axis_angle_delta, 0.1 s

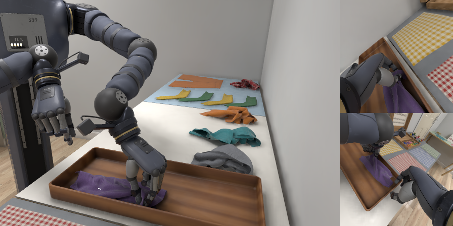R 461 -14 118, 15 23 -96, 86 -50 1, 17, tips 15 24 124, 15 69 125, 6 43 74, -10 41 66, -22 39 60. L 693 45 34, 6 -12 -99, -91 -41 0, 0, tips 16 -39 123, 17 -54 124, 6 -45 63, -10 -43 56, -22 -42 51. Base. Camera 1056 -220 401, -69 64 -34, 67 74 4

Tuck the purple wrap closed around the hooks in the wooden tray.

right position: 0.0 0.0 0.0; gripper: 1.7; thumb: 0.0 0.0 0.0; index: 0.0 0.1 0.0; middle: 0.0 0.0 0.0; ring: 0.0 0.0 0.0; little: 0.0 -0.1 -0.1
left position: -0.2 0.2 1.0; thumb: 0.0 -1.0 -0.3; index: 0.1 0.8 -0.3; middle: 0.0 0.0 0.0; ring: 0.0 0.0 0.0; little: 0.1 0.1 0.0
base: 0.0 0.0 0.0
